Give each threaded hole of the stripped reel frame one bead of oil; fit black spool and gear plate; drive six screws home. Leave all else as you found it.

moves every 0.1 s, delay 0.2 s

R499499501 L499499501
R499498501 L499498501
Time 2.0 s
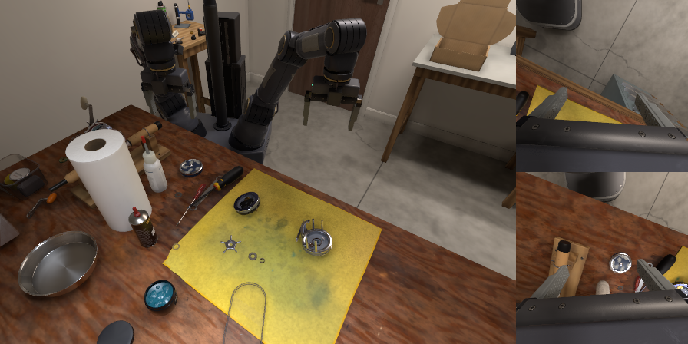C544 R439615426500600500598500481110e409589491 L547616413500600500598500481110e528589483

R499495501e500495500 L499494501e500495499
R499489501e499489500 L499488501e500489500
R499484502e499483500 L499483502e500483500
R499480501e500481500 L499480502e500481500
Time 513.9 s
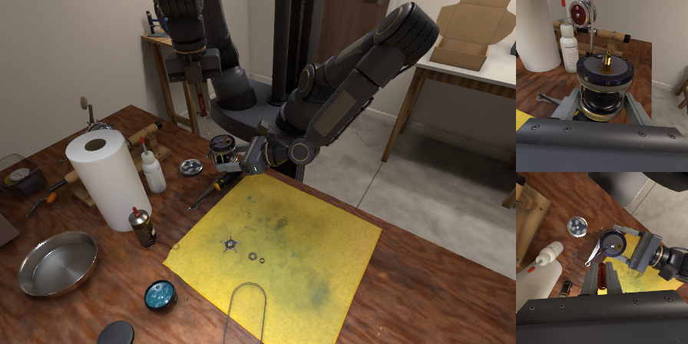C544 R467594399506600498600494500011e460531479 L475635401410534525527500596069e573552400

R501501501504561498500
R502501501504561499500
R502501500504560499500
R501501500504560498500e519503496
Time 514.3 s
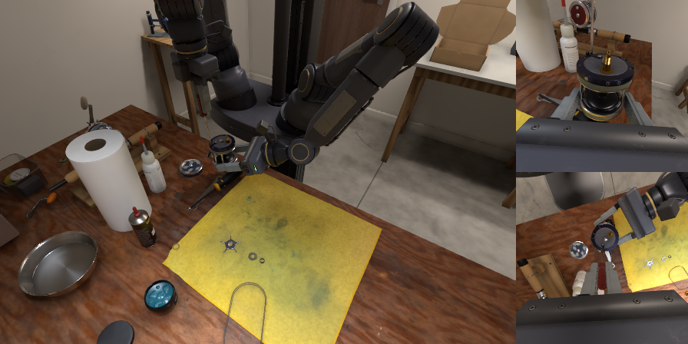C544 R468594399506600498562494422011e466531479 L475635401410534525527500596069e573552400

R500501500503561498500
R500501500504562499500
R500501500504560499500
R500501500503560498500
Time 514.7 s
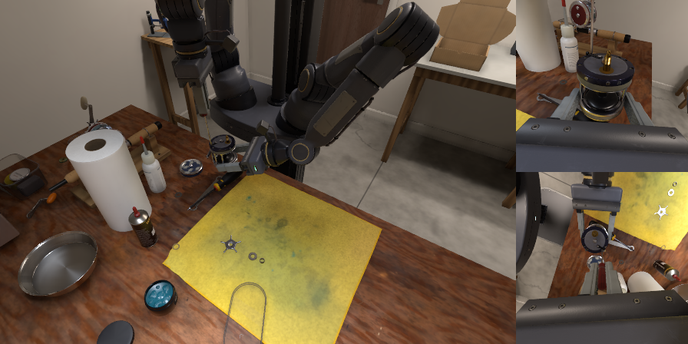C544 R468594398506600498478499403011e473532478 L475635401410534525527500596069e573552400

R499501501503560498500
R499501501504560498500
R499500501504557499500
R500498501502537499500
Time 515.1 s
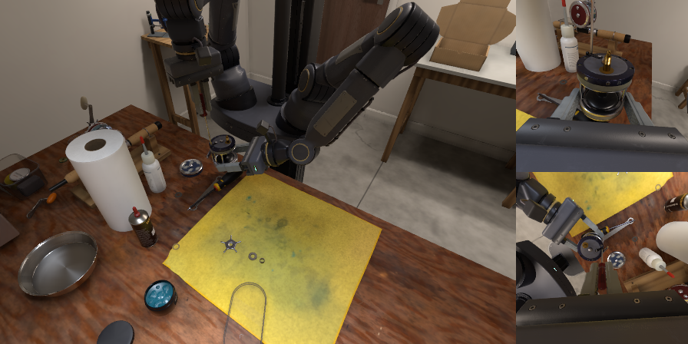C544 R467594398507600498411505455011e480533476 L475635401410534525527500596069e573552400

R500495502500510500500
R501496502498478500500e497500500
R501497502497453500500
R501499502496443501500
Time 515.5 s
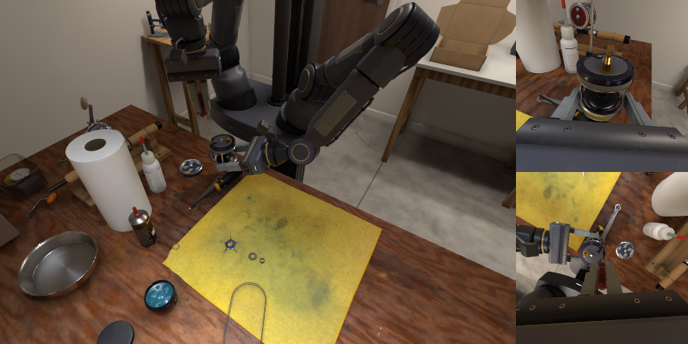C544 R467593398506600498401506490011e483535475 L475634401409534525527501596069e573552400

R501499503496441501500
R501499503496441500500
R500499503496440500500
R500499503496439501500
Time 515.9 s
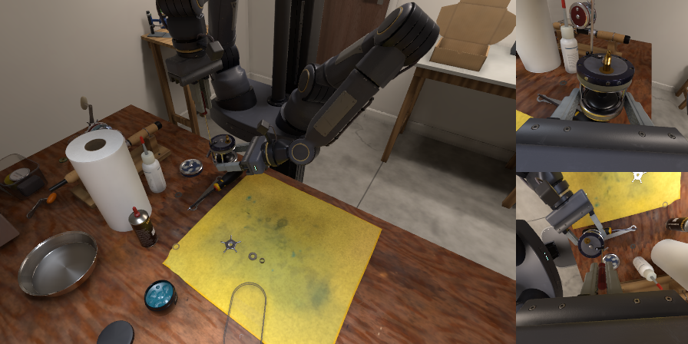C544 R468593398506600498441502419011e478533477 L475634401409534525527501596069e573552400

R500499503496440501500
R500499503496440501500
R499499503496440501500e487498502
R498499503496439501500
